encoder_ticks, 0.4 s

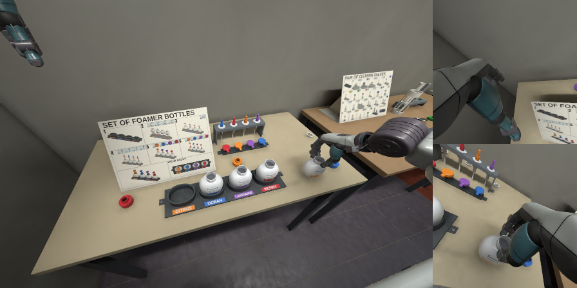R joints 142 111 -122 128 58 -57 34, 494 -551 107, 0 0 -100, 99 -15 0, 32, tips 21 32 153, 34 84 154, 9 84 154. L joints -4 131 52 107 91 -83 79, 700 300 502, -2 0 -100, -85 -52 1, 119, tips 21 14 152, 30 -130 154, 6 -130 154. Torso joints 440. Base. Head -14 44. Camera 215 -21 579, 70 -18 -69, -25 -97 0
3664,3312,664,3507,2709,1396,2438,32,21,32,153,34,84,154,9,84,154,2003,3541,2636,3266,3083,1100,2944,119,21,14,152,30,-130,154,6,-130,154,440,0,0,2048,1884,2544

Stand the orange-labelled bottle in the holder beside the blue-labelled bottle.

3682,3296,695,3524,2735,1347,2450,17,23,45,150,33,77,153,9,79,153,2002,3541,2636,3266,3082,1101,2944,119,21,14,152,30,-130,154,6,-130,154,440,0,0,2048,1885,2544
